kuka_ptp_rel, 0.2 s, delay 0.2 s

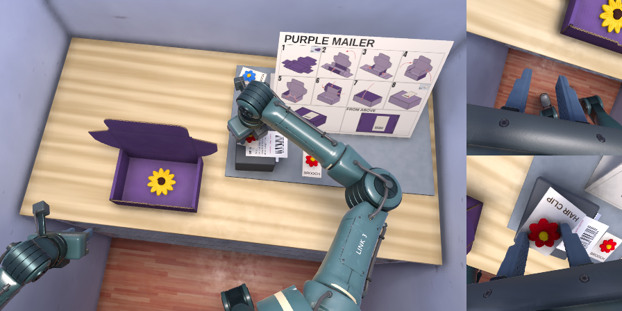R joints 61 56 -58 92 74 -96 20, 493 -341 144, 3 0 -100, 18 -98 1, 43. L joints 54 45 -60 124 57 -90 42, 426 136 149, 30 -16 -94, -44 -90 2, 33. Torso joints 464. Base. Camera 193 -166 1026, 29 -12 -95, -40 -91 -1

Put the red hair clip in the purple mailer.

R: PTP_REL {A1 -1.50, A2 0.55, A3 -0.36, A4 9.32, A5 0.11, A6 -0.48, A7 8.65}
R: GRIP(39.5)
